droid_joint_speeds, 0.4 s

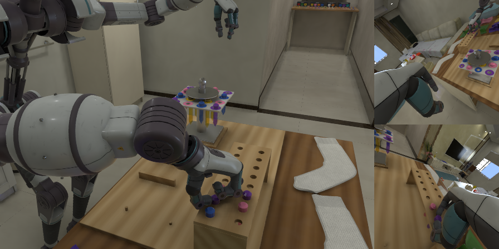R joints 98 40 -60 65 89 -64 -34, 933 -280 127, 2 3 -100, 65 76 3, 6, tips 24 38 132, 27 74 135, 9 55 89. L joints 83 78 -32 105 90 -77 -2, 672 483 346, 1 0 -100, -91 42 -1, 17, tips 22 -32 153, 23 -85 155, 9 -54 93. Torso joints 411. Base. Camera 1095 -751 571, -39 80 -45, 90 44 -1

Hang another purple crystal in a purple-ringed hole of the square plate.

[0.21, 0.03, -0.03, 0.08, 0.03, -0.16, 0.16, 1.00, 0.002, 0.007, 0.001, 0.000, -0.005, 0.001, 0.000, 0.000, -0.014, 0.00, 0.00, 0.00, 0.00, 0.00, 0.00, 0.00, 0.86, 0.000, 0.000, 0.000, 0.000, 0.000, 0.000, 0.000, 0.000, 0.000, 0.000, 0.000, 0.000, 0.000]
